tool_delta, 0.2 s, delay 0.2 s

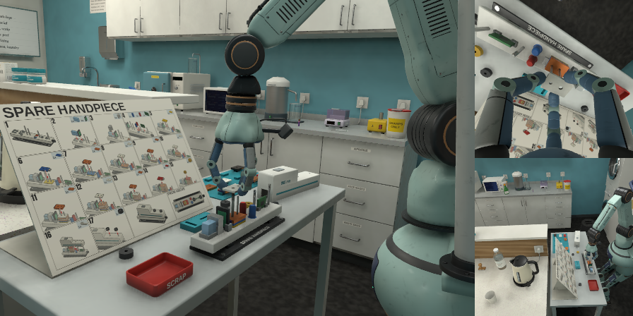R 8 216 722, -1 100 0, -55 0 -83, 32, tips 0 -22 146, 21 13 146, -21 12 146. Base. Camera 327, 1 22 98, 100 -4 0

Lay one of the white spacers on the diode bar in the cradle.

R500500504499501500485t500503499i494497498m507498498
